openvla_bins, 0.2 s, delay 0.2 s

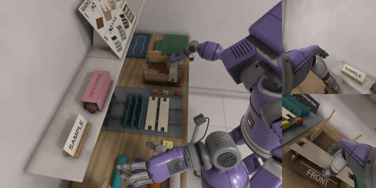R 240 -188 1384, 4 60 80, -99 -11 13, 53, tips 15 12 124, 23 80 125, 7 80 125, -10 42 56. L -14 170 518, -70 6 71, 65 -37 67, 96, tips 15 12 123, 21 -106 124, 4 -106 125, -13 -107 122. Base. Camera 1026, -5 -63 -77

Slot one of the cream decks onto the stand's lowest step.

128 127 128 127 128 128 123 127 114 130 128 134 129 128 134 129 128 128 128 128 128 128 128 128 128 255 128 128 128 128 128 128 128 128 128 128 128 128 128 128 128
